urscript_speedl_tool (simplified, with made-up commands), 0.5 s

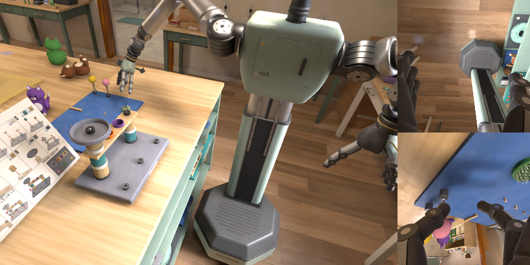R -385 665 1200, -42 88 -24, 48 -1 -88, 38, tips 0 -29 145, 23 101 130, 0 27 147, -23 103 129. L 454 461 440, 0 100 0, -94 0 33, 126, tips 0 76 145, 23 -74 147, 0 -74 147, -23 -74 147. Base. Camera 1611, 4 63 78, 100 -7 0

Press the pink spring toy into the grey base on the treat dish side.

right: speedl(in_tool([-0.013, -0.087, 0.085, 0.03, 0.00, 0.05]), a=5)
right: rq_move(177)
right: set_thumb([0.000, 0.000, 0.000])
right: set_index([0.000, 0.000, 0.000])
right: set_middle([0.000, 0.000, 0.000])
right: set_ring([0.000, 0.000, 0.000])
left: speedl(in_tool([0.000, 0.001, 0.000, 0.00, 0.00, 0.00]), a=5)
left: rq_move(0)
left: set_thumb([0.000, 0.000, 0.000])
left: set_index([0.000, 0.000, 0.000])
left: set_middle([0.000, 0.000, 0.000])
left: set_ring([0.000, 0.000, 0.000])
set_base([0.000, 0.000, 0.000])
